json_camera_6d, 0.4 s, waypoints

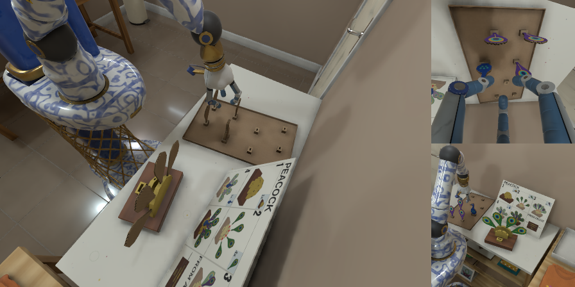R 31 -150 676, 21 46 86, 76 -63 15, 38, tips 0 -27 147, 23 14 147, -24 14 146. Base. Camera 669, 4 -52 -85
{"arm": {"position": [0.031, -0.150, 0.676], "rotation": [-0.610, -0.628, 0.484, 0.765, -0.627, 0.150], "gripper": 0.038, "thumb": [0.000, -0.027, 0.147], "index": [0.023, 0.014, 0.147], "middle": [-0.024, 0.014, 0.146]}, "base": [0.000, 0.000, 0.000]}

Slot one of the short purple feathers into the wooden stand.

{"arm": {"position": [0.078, -0.188, 0.719], "rotation": [-0.616, -0.719, 0.322, 0.779, -0.617, 0.112], "gripper": 0.038, "thumb": [0.000, -0.027, 0.147], "index": [0.023, 0.014, 0.146], "middle": [-0.024, 0.014, 0.146]}, "base": [0.000, 0.000, 0.000]}
